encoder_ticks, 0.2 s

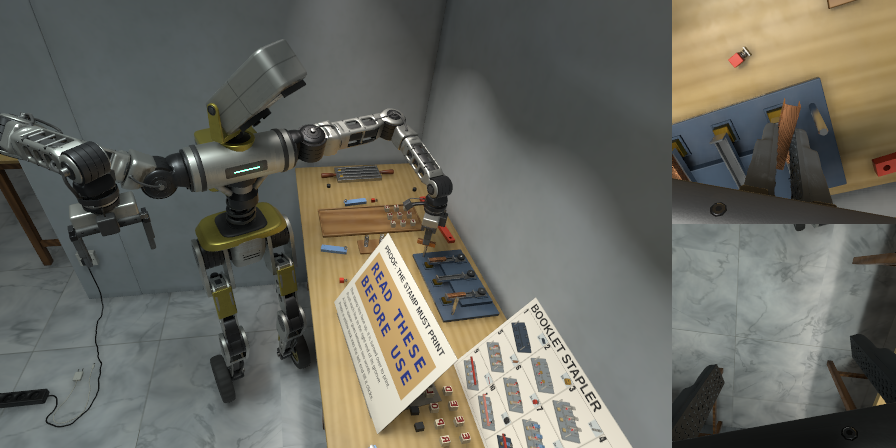R joints 3 124 20 112 130 -96 29, 317 -340 421, 0 0 -100, 0 100 0, 110. L joints 70 95 -87 99 89 -73 44, 322 519 126, 0 0 -100, -65 76 0, 12. Torso joints 462. Base. Camera 1068 -269 1009, -67 39 -63, 48 88 4
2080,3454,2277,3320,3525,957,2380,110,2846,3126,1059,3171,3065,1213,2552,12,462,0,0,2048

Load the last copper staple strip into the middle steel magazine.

2080,3454,2277,3320,3525,956,2380,110,2848,3036,1079,3063,3063,1193,2681,8,462,0,0,2048
